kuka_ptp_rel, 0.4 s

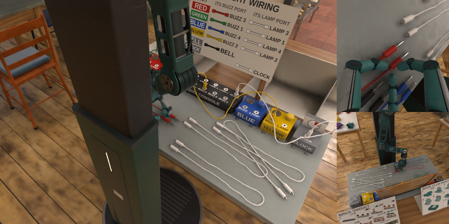R joints -79 -20 90 -36 -76 -127, 165 51 12, -3 -52 -86, -89 -38 26, 23, tips 0 -20 136, 17 10 136, -17 10 136. Torso joints 808. Base. Camera -417 -411 781, 57 43 -70, 60 -80 1

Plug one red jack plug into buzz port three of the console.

PTP_REL {A1 0.23, A2 0.17, A3 -1.30, A4 -0.21, A5 1.07, A6 0.53}
GRIP(23.3)
SET_thumb({thumb_x 0.0, thumb_y 1.1, thumb_z 0.2})
